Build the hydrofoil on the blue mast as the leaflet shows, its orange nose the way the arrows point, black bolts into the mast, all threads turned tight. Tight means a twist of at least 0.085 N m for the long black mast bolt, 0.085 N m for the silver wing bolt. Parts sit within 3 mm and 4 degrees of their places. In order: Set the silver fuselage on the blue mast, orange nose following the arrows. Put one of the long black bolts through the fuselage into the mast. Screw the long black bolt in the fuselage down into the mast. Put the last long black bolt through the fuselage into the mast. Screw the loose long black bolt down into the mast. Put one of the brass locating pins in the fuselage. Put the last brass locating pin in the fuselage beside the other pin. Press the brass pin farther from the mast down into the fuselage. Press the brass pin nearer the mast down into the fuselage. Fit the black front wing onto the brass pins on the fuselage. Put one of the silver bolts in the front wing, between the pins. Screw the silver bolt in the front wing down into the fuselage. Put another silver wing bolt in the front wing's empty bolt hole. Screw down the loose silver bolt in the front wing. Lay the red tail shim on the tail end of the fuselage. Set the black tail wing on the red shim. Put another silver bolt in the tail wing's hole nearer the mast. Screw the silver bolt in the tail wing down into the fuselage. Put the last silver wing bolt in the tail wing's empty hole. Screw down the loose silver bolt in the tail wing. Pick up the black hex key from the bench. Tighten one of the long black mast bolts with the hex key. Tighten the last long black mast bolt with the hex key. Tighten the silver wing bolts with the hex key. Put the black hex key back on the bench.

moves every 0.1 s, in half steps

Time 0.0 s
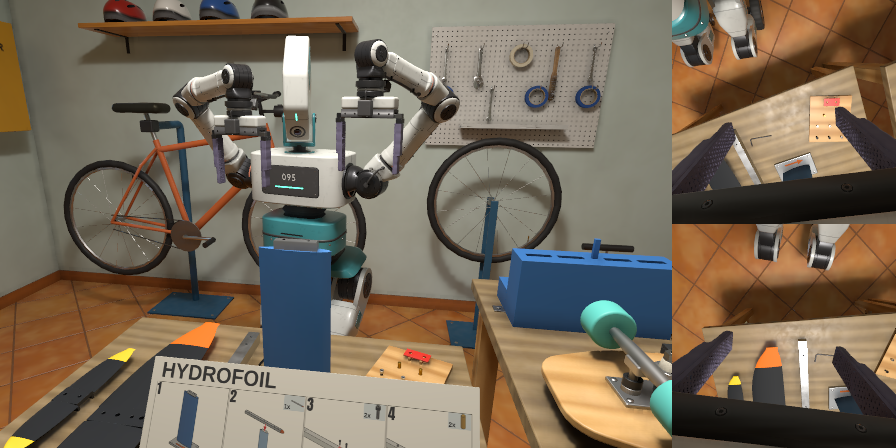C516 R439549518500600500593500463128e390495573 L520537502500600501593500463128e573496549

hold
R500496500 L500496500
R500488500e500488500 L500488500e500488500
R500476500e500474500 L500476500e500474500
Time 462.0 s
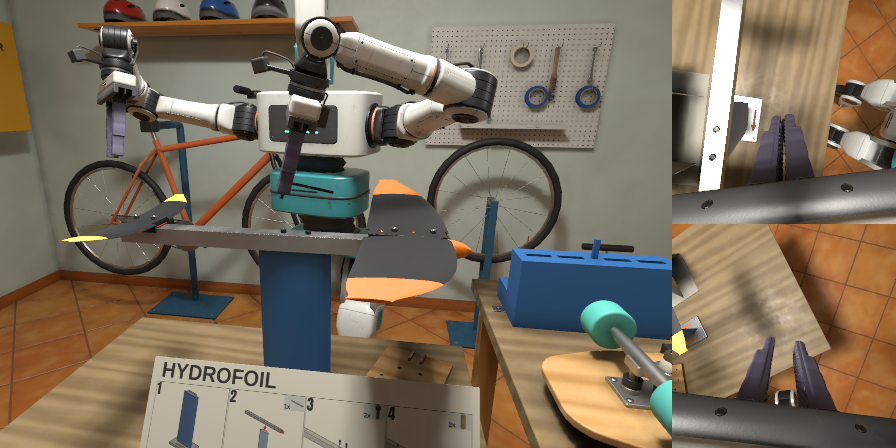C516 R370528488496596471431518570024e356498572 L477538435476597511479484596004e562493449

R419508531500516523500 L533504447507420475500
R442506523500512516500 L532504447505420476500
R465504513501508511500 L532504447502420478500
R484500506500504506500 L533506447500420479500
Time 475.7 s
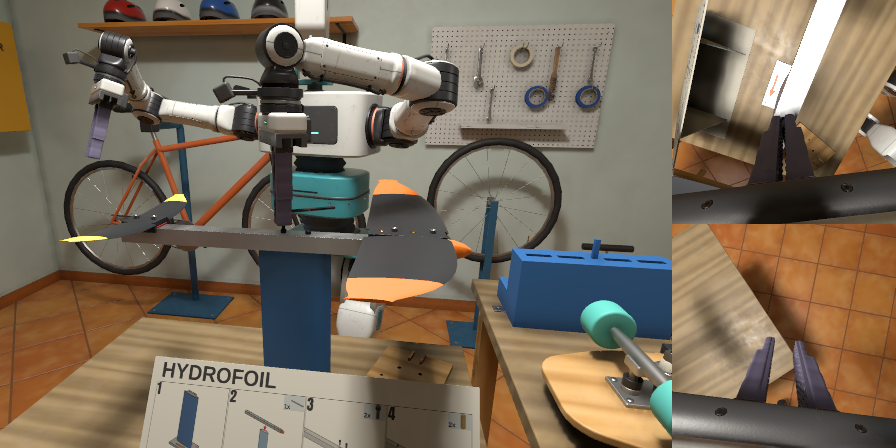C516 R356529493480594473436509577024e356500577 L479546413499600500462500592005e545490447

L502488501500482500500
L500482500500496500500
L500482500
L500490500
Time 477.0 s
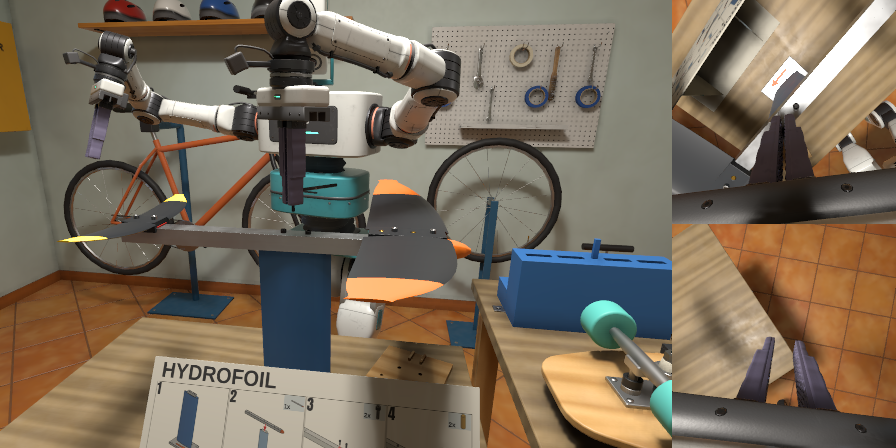C516 R356529493480594472436509577024e356500577 L484536409499600500430500572004e546486449

L543490473501422498500
L541490472501422498500
L539490473500428500500
L536494477498436499500
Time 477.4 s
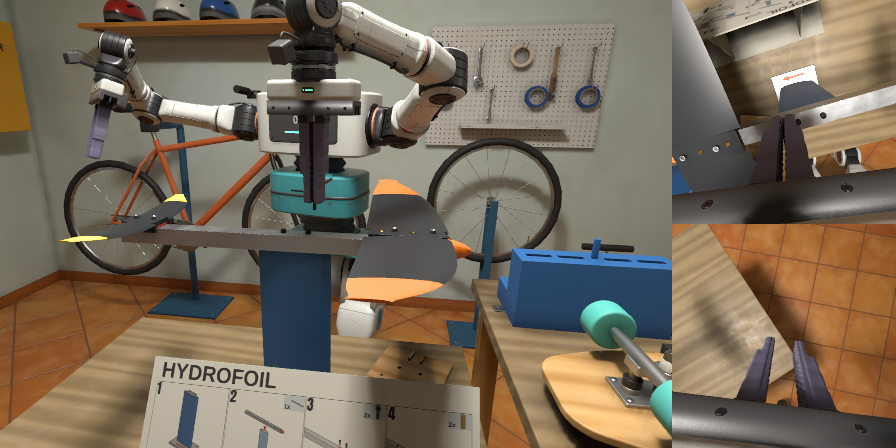C516 R355529493480594472436509577024e356500577 L493534403500600500403500523004e550485449

L528496483498454499500
L515496490500472500500
L505498495500486500500
hold
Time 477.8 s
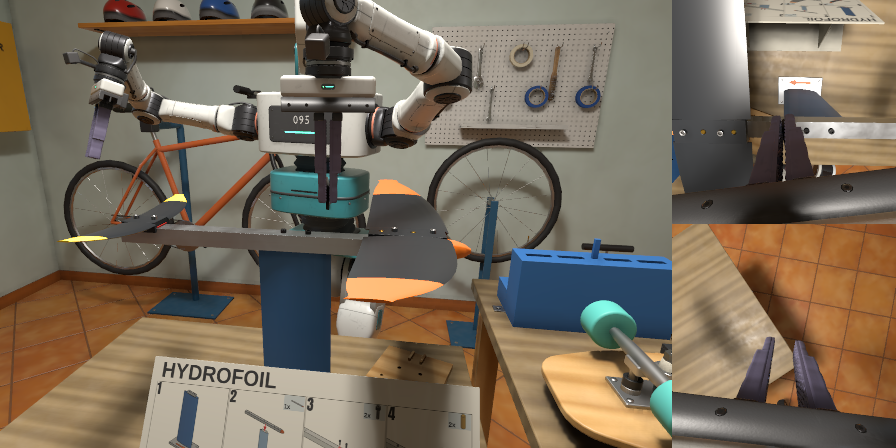C516 R356529493480594472436509577024e356500577 L497534401500600500400500498004e551485450

hold
hold
B500500497
B499500486
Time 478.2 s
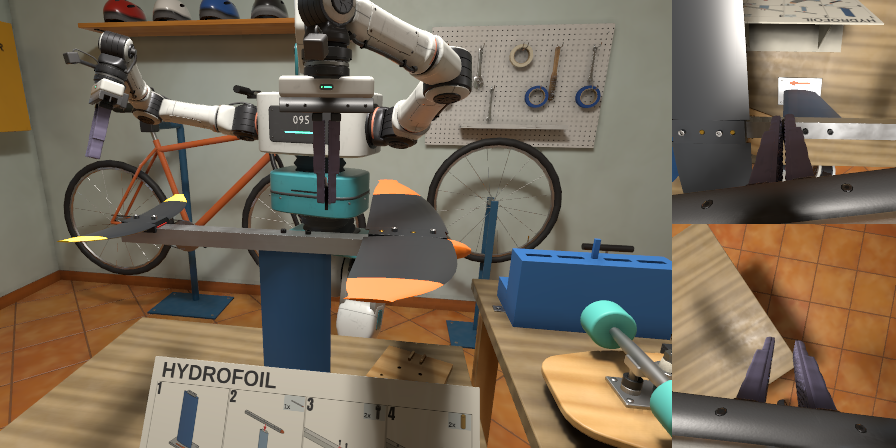C516 R355529494480594473437509577024e356500578 L496534400500600500400500498004e551485449

B498500471
R497500503 B496500457
L497498503 B495500445
L498498501 B495500436
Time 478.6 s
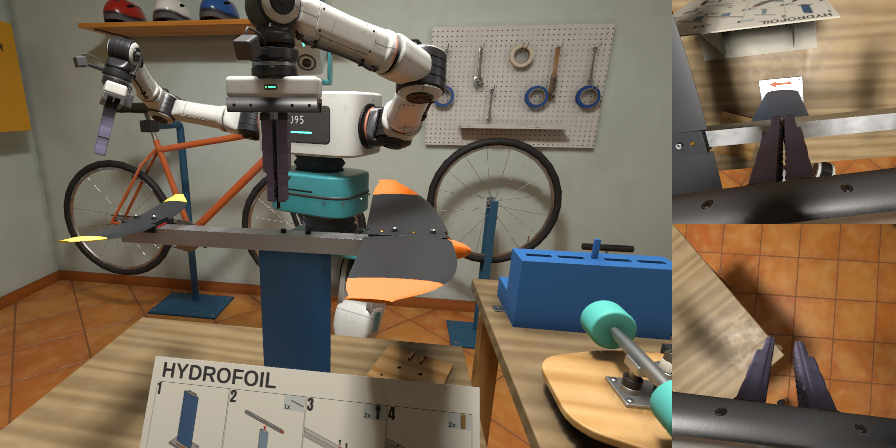C516 R348529516476594476448509585024e360500595 L475534403500600500401500513004e538485445

R499500502 B494501430
L498500499 B494501428
B494500429
B495500434
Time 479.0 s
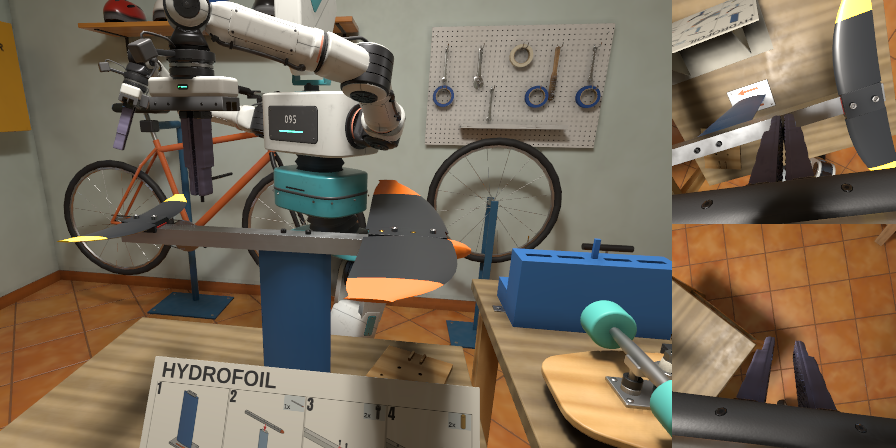C516 R344529550471594481468509594024e372500625 L443534413500600500406500534004e514485440

B495500442
B496500452
B497500465
R501500498 L502500499 B499500479
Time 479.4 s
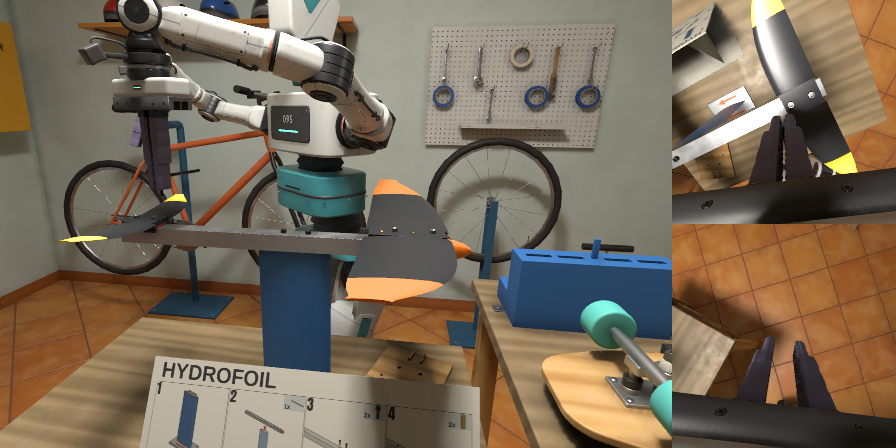C516 R345529572469594485480509598024e384500644 L425533422500600499411500546004e496485440

R501500496
R502500494 L503502497
hold
R500500500
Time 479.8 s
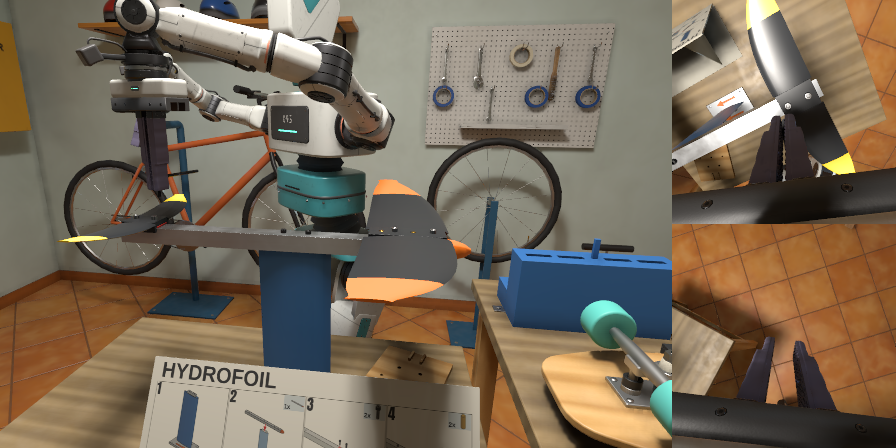C516 R345529571469594485481509598024e385500645 L425534422500600500411500546004e496485439

hold
hold
hold
L495512503500498500500
L490520507500496500500
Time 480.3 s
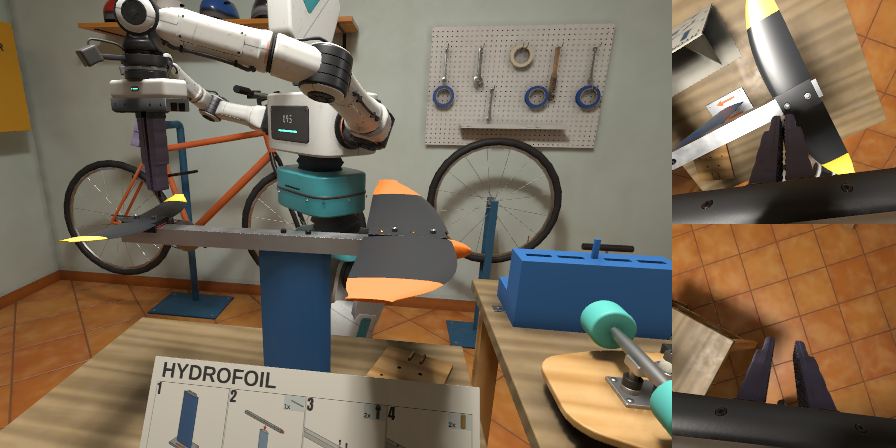C516 R345529572469594485481509598024e385500645 L424535422500600500411500546004e495485439

L492516506
hold
hold
hold
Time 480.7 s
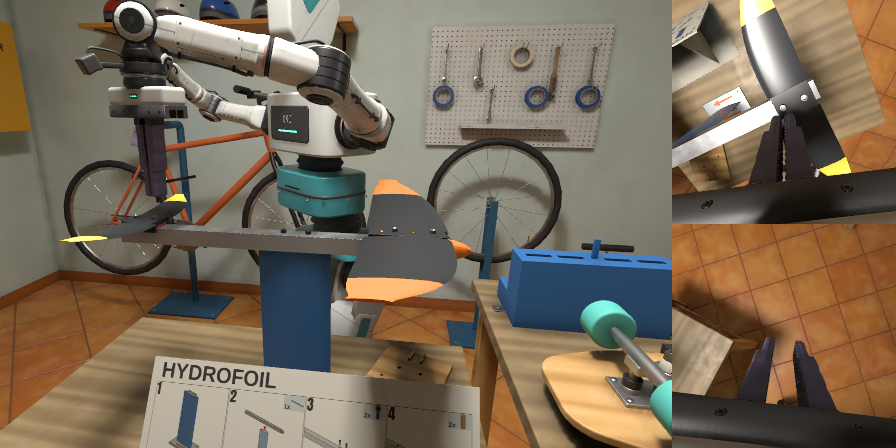C516 R345529572469594485481509598024e385500645 L423537423500600500410500545004e495486439

L494510490502496501500
L490520483502492501500
L492524485
L497518495
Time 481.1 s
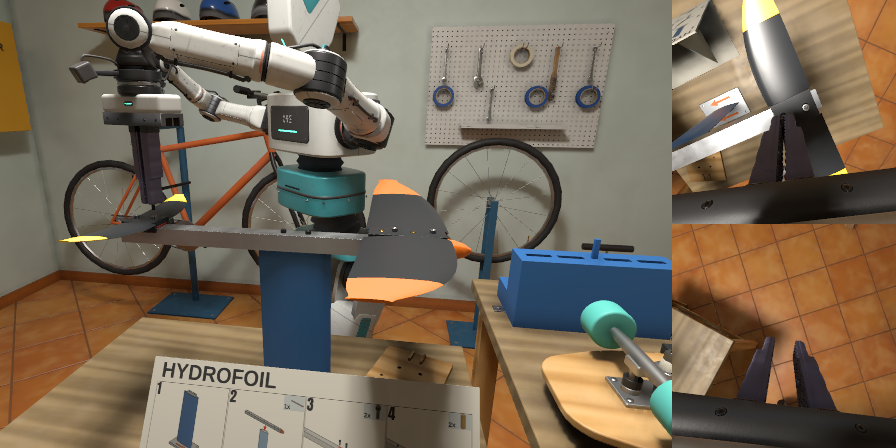C516 R345529572469594486481509598024e385500645 L422540421500600501409499541004e493488439

hold
L501502498
hold
hold
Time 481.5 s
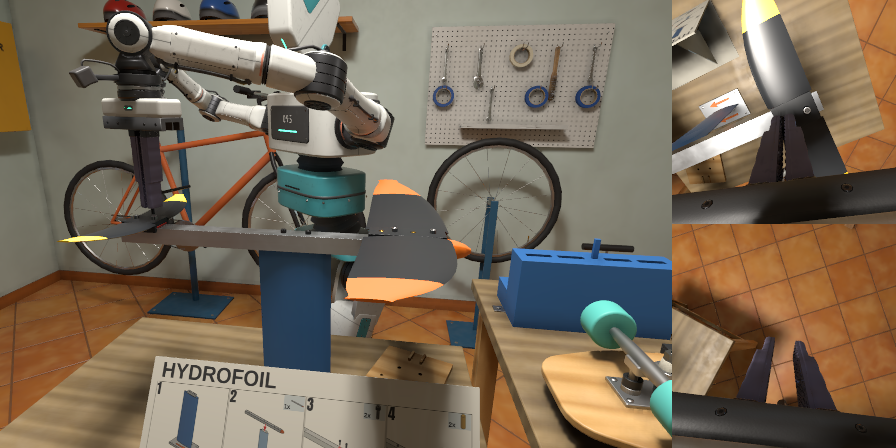C516 R345529572469594485481509598024e385500645 L422541420500600501409499541004e493488439

L501506502498500499500
L501510502
L498510499
L499506498
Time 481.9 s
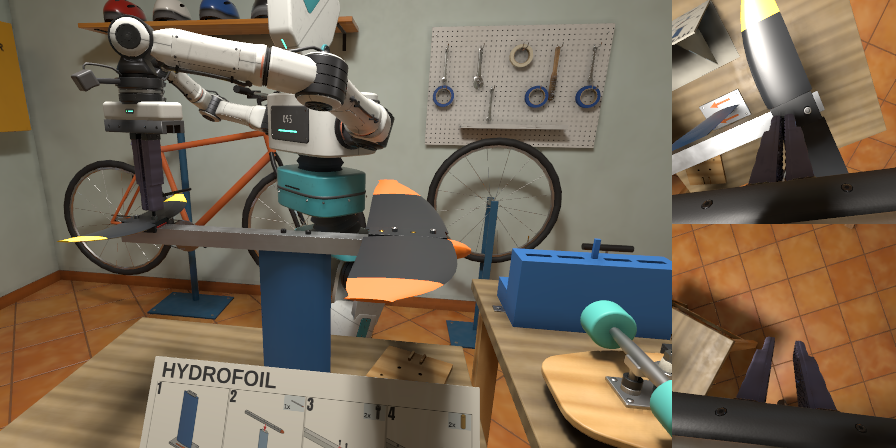C516 R345529572469594485481509598024e385500645 L422542421500600500409500541004e494489439

hold
L501506498
L502506499
L504506501
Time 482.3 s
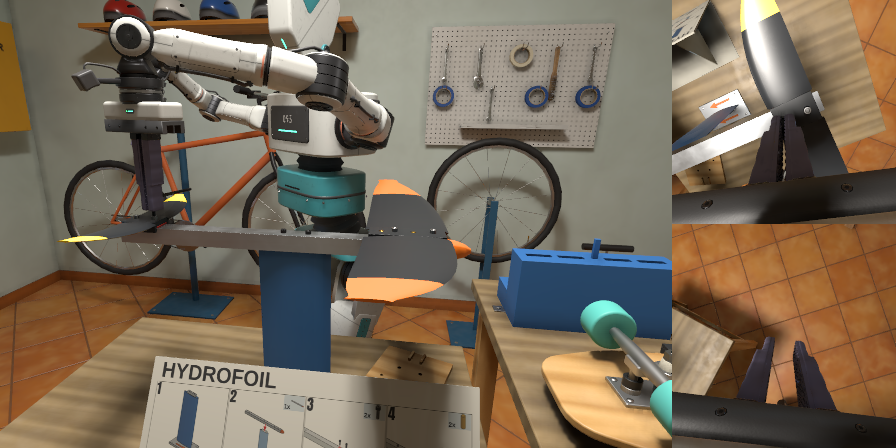C516 R345529572469594485481509598024e385500645 L422542421499600500409500541004e494489438

L501506502
L501506504
L499506504
L497506503
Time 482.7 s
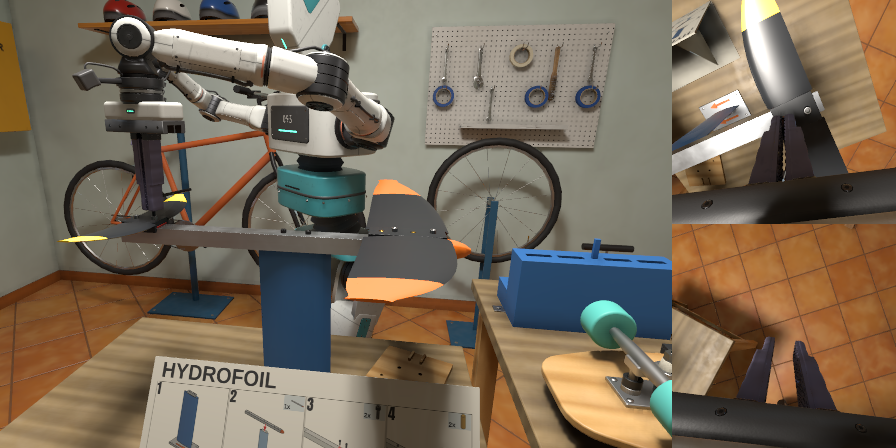C516 R345529572469594485481509598024e385500645 L422542421500600499409500541004e494488438

L495506503
L496508501502502499500
L498508499502516499500
L500510500500532500500
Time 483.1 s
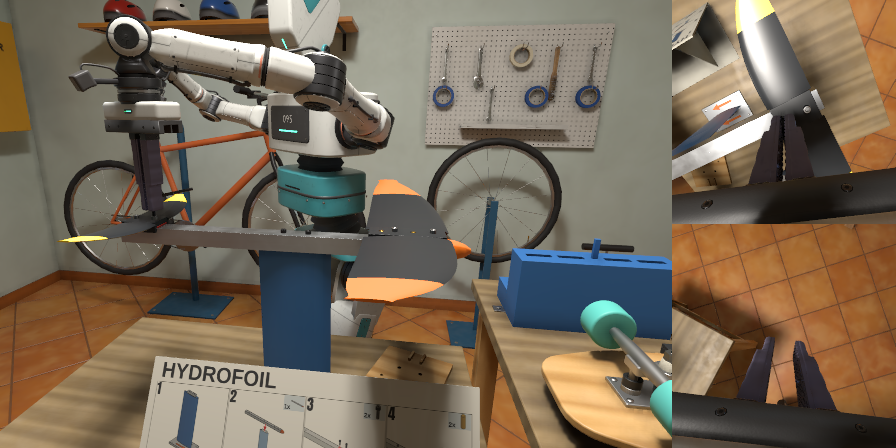C516 R345529572469594485481509598024e385500645 L422542421501600500412501548004e493489439

L500510500500538500500
L499510502502540501500
L499510502502540499500
L499510502501540498500
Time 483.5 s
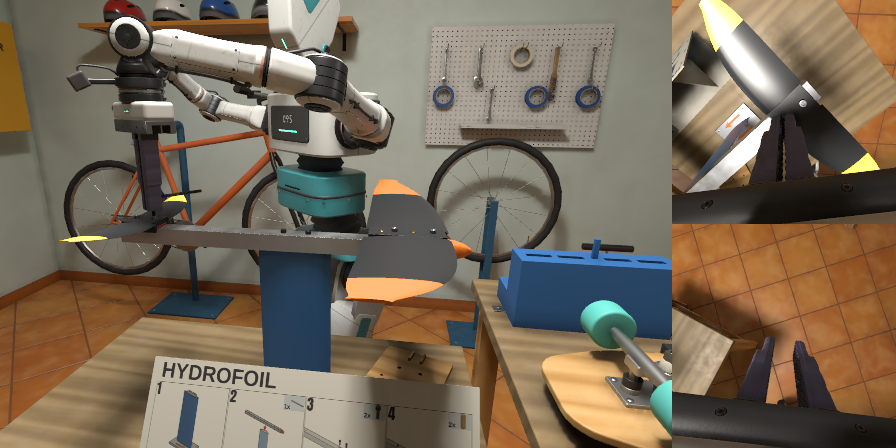C516 R345529572469594485481509598024e385500645 L422542421500600499430501571004e494489438

L500510500501540498500
L500510500502540501500
L500510500502540501500
L500510500501538498500
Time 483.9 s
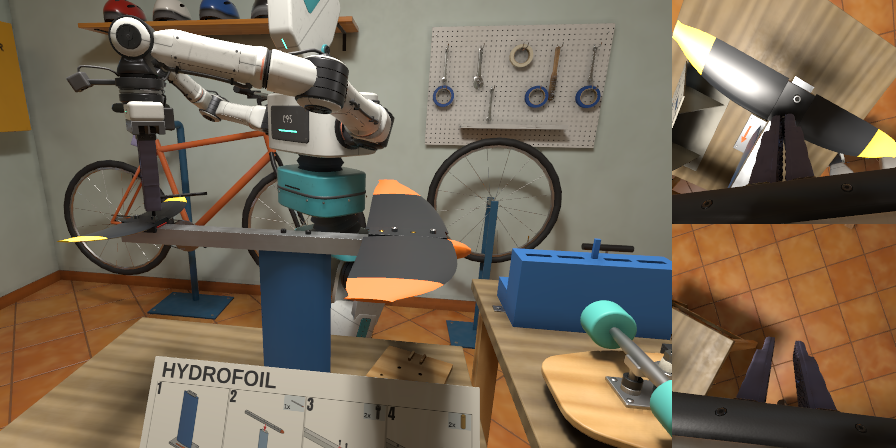C516 R345529572469594485481509598024e385500645 L422543421500600500453500588004e494490438

L500508500501524498500
hold
hold
L499504502500514500500
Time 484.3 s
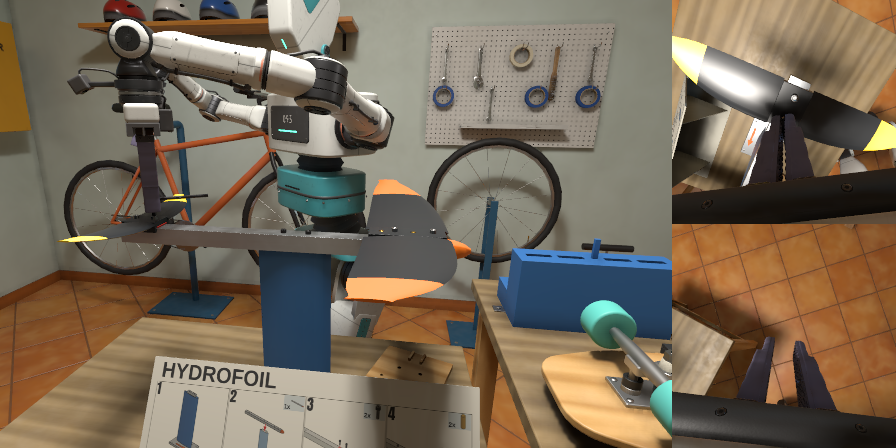C516 R345529572469594485481509598024e385500645 L422543421500600500461500592004e493490438

L499504502500526500500
L499504502501530498500
L499504502501532498500
L499504502500534500500
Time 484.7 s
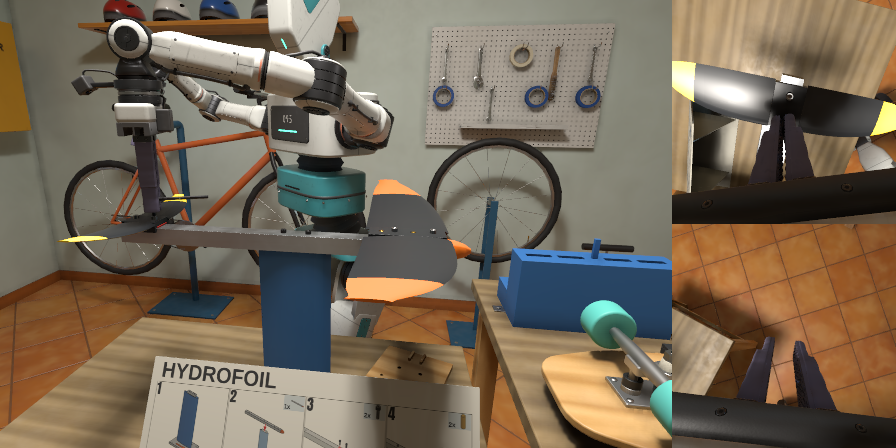C516 R345529572469594485481509598024e385500645 L422543421501600499482501598005e493490438

L500504500502532501500
L500504500502520501500
hold
hold
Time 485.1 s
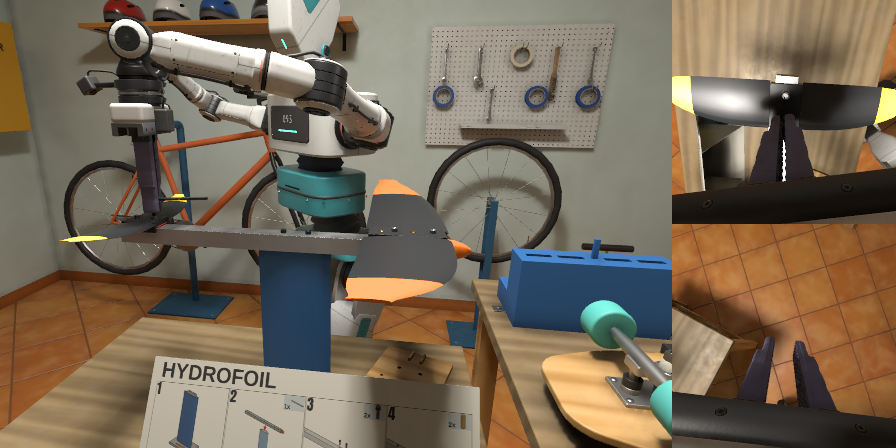C516 R345529572469594485481509598024e385500645 L422543421500600500492500600005e493491438

L499504502500514500500
L499504502500526500500
L499504502500530500500
L500504500502528501500
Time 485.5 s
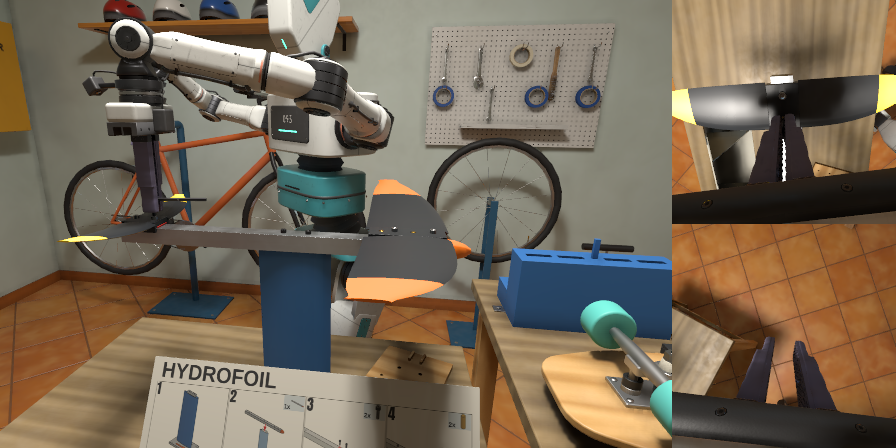C516 R345529572469594485481509598024e385500645 L422543421500600499508501600005e493491438

L500504500502520501500
hold
hold
L500504500502514499500
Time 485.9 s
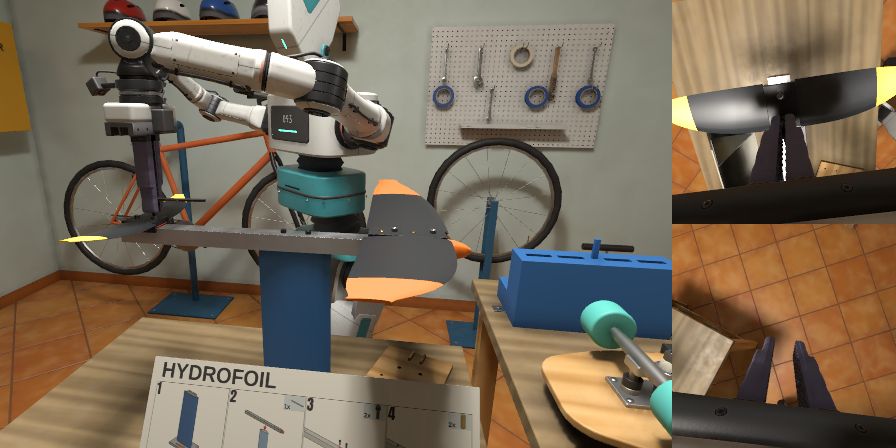C516 R345529572469594485481509598024e385500645 L422543421500600499514501599005e494491438

L500504500502526499500
L500504500500532500500
L500504500500530500500
L500504500502520501500
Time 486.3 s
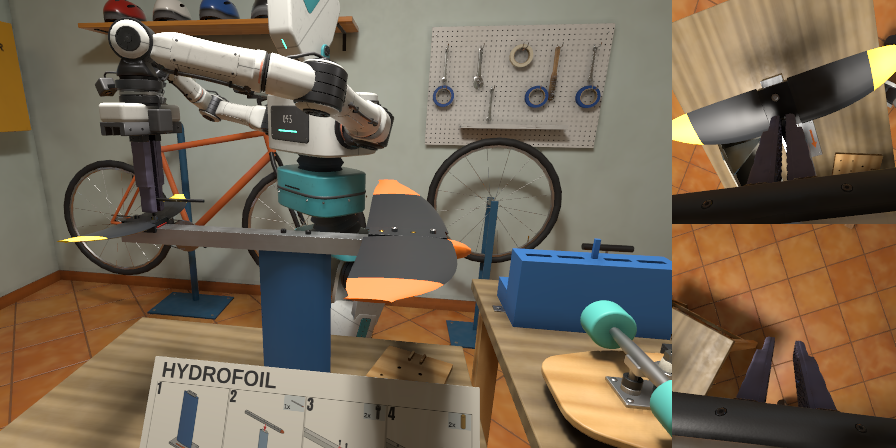C516 R345529572469594485481509598024e385500645 L422543421500600499533501595006e493491438

hold
hold
L500504500502480501500
L499504502502460501500
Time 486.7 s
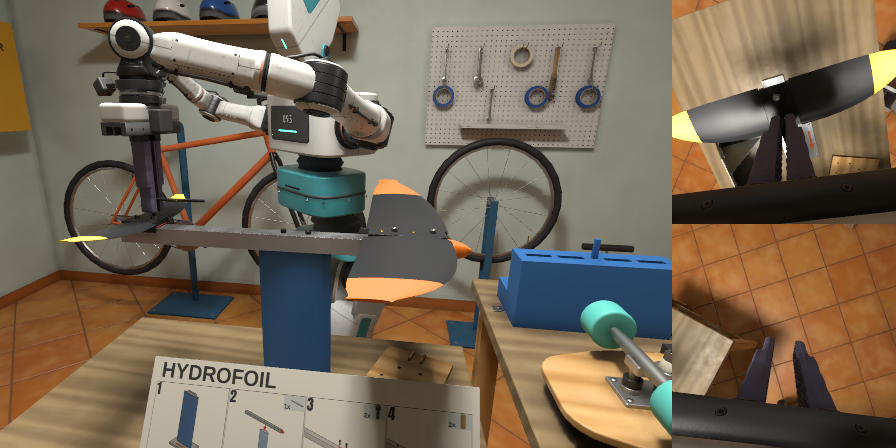C516 R345529572469594485481509598024e385500645 L422543421500600499523501597005e493491438

L501502502502462501500
L501500502501474498500
L501494502501482498500
L501488502500488500500
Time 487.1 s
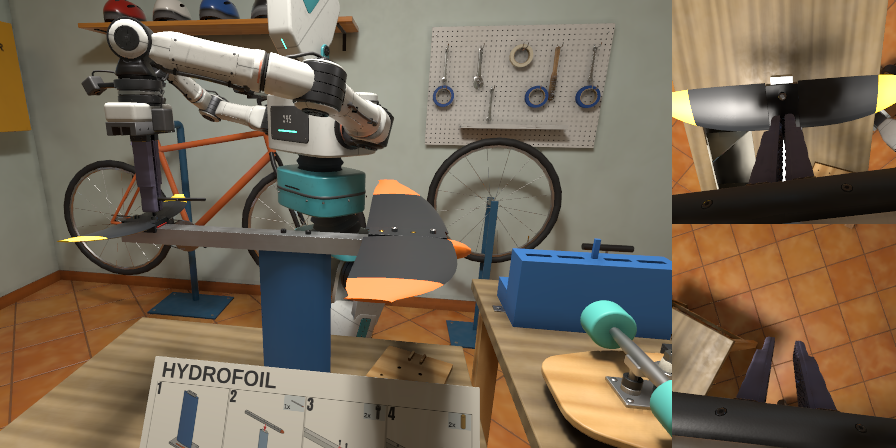C516 R345529572469594486481509598024e385500645 L422543421500600499505501600004e493491438

L501482502502496501500e501484504
L501480502502502501500e498484506
hold
L500496500
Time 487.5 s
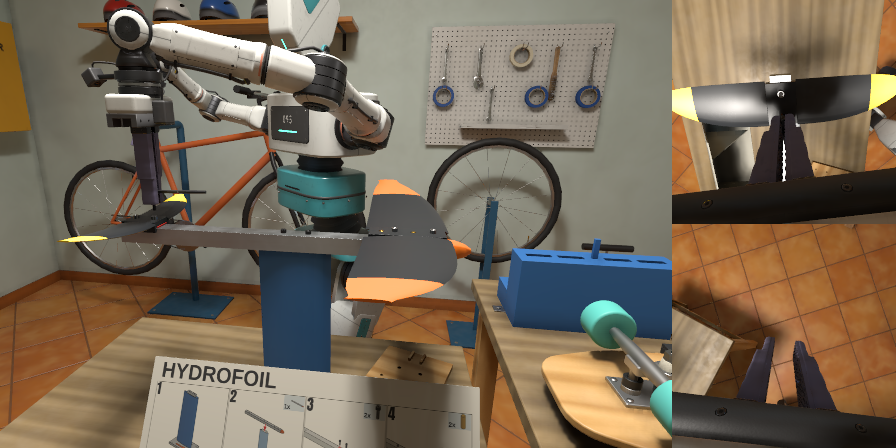C516 R345529572469594485481509598024e385500645 L422540421500600500505500600004e493489439

hold
hold
L494500500500478500500
L487500501500452500500
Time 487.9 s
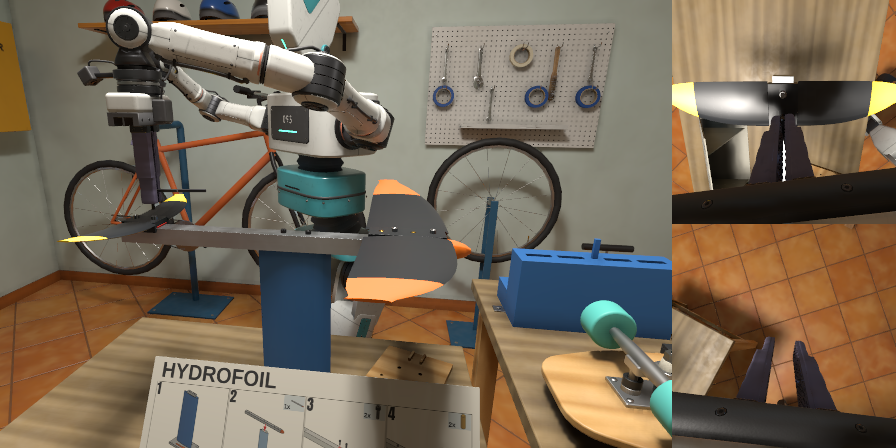C516 R345529572469594485481509598024e385500645 L421539421500600500494500600004e493489439

L483500501498432499500
L481498501498418499500
L479498500499410502500
L479502500499410502500
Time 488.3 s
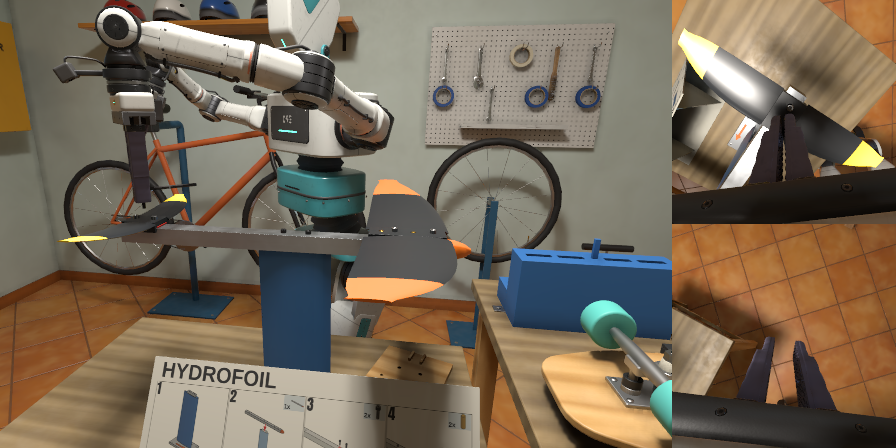C516 R345529572469594485481509598024e385500645 L417539422500600500437500578004e488488442

L479506500499414502500
L481506503499422502500
L487508503500446500500
L494508500500472500500
